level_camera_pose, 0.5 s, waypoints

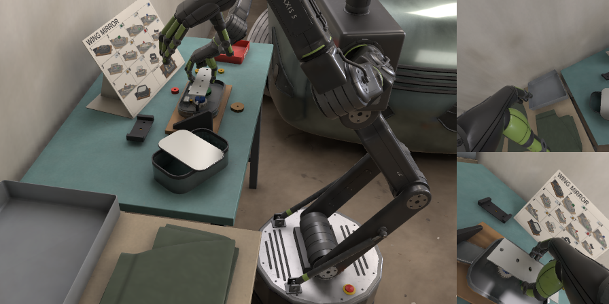R -81 864 1445, -1 100 1, -99 -1 17, 51, tips 15 14 124, 24 80 126, 6 80 125, -10 43 56, -22 42 51. L -53 438 834, 0 100 0, 100 0 9, 96, tips 15 12 123, 21 -106 124, 4 -106 125, -13 -107 122, -28 -104 102. Base. Camera 1791, 1 63 77, 100 -1 0
R480716611499600501401499517051t500500500i500500500m500500500r500500500l500500500 L487610458500600500600500509096t500500500i500500500m500500500r500500500l500500500 B500500500

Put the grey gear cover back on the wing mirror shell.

R479717612500600500402500518036t502522496i499489499m500489498 L487609459
